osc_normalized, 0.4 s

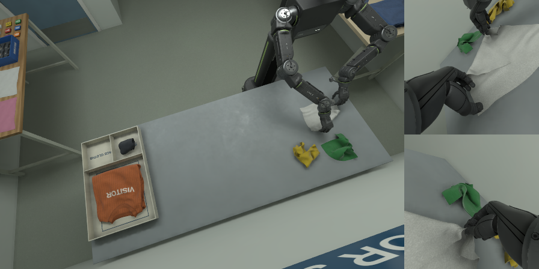R 712 -82 36, 17 2 -99, 98 10 17, 0, tips 12 35 105, 19 43 106, 4 43 106, -10 38 102, -23 39 92. L 544 92 34, 3 -1 -100, -99 14 -3, 36, tips 13 -15 104, 18 -63 105, 3 -64 106, -11 -64 102, -23 -66 92. Base. Camera 945 -894 1187, -35 3 -93, 28 96 -7

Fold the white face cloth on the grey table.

[0.000, 0.000, 0.000, 0.000, 0.000, 0.000, 0.15, -0.045, -0.405, 0.184, 0.023, 0.296, 0.099, -0.007, 0.215, 0.047, -0.005, 0.163, 0.004, -0.001, 0.146, 0.000, 0.000, 0.000, 0.000, 0.000, 0.000, 0.000, 0.10, 0.000, 0.000, 0.000, 0.000, 0.000, 0.000, 0.000, 0.000, 0.000, 0.000, 0.000, 0.000, 0.000, 0.000, 0.000, 0.000, 0.000, 0.000]
